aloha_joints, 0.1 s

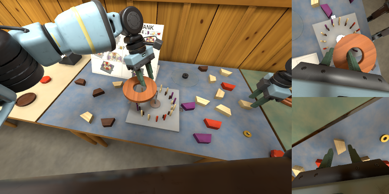R joints 111 82 -84 95 88 -86 -48, 455 -535 54, 0 0 -100, -88 47 0, 47. L joints 128 8 -94 67 119 -85 103, 534 -33 146, -26 -26 -93, -71 70 1, 43. Torso joints 354. Base. Head -4 53. Camera 206 -5 457, 60 -4 -80, -7 -100 0
[2.230, 0.139, -1.634, 1.171, 2.070, -1.489, 1.805, 0.39, 1.931, 1.428, -1.470, 1.666, 1.535, -1.495, -0.844, 0.43, 0.354, 0.000, 0.000, 0.000, -0.070, 0.920]

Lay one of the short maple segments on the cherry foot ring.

[2.238, 0.028, -1.636, 1.089, 2.075, -1.446, 1.913, 0.30, 1.934, 1.429, -1.468, 1.668, 1.536, -1.499, -0.843, 0.43, 0.353, 0.000, 0.000, 0.000, -0.067, 0.919]
